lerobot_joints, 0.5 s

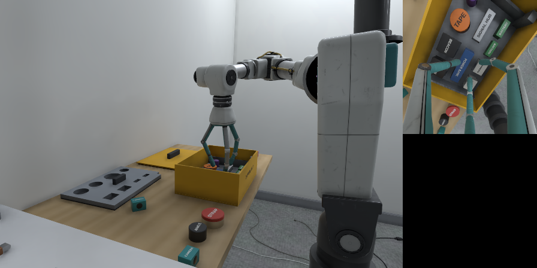R joints 114 59 -110 132 -88 88 68, 350 -213 85, -1 -12 -99, -100 -5 1, 54, tips 0 -33 200, 29 16 199, -29 17 200. Torso joints 283. Base. Camera 78 539 343, 42 -89 -19, -90 -43 2
{"j1.pos": 114.2, "j2.pos": 58.8, "j3.pos": -110.2, "j4.pos": 131.5, "j5.pos": -87.5, "j6.pos": 87.5, "j7.pos": 68.0, "grip.pos": 31, "thumb_x.pos": 0.0, "thumb_y.pos": -33.5, "thumb_z.pos": 199.9, "index_x.pos": 28.6, "index_y.pos": 16.3, "index_z.pos": 199.2, "middle_x.pos": -28.8, "middle_y.pos": 16.7, "middle_z.pos": 199.6, "t1.pos": 283.3, "forward.pos": 0.0, "left.pos": 0.0, "turn_left.pos": 0.0}

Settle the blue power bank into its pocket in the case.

{"j1.pos": 112.4, "j2.pos": 54.6, "j3.pos": -110.0, "j4.pos": 130.4, "j5.pos": -89.2, "j6.pos": 86.3, "j7.pos": 70.8, "grip.pos": 31, "thumb_x.pos": 0.0, "thumb_y.pos": -33.7, "thumb_z.pos": 199.8, "index_x.pos": 28.6, "index_y.pos": 17.1, "index_z.pos": 199.2, "middle_x.pos": -29.2, "middle_y.pos": 16.8, "middle_z.pos": 199.5, "t1.pos": 283.3, "forward.pos": 0.0, "left.pos": 0.0, "turn_left.pos": 0.0}
